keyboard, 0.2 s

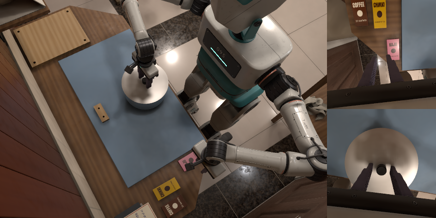R -16 1142 593, 0 100 0, -57 0 82, 50. L 214 1107 203, 0 100 0, -57 0 82, 28. Base. Camera 1259, 6 93 37, 100 -6 0

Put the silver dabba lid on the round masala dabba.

R> r2
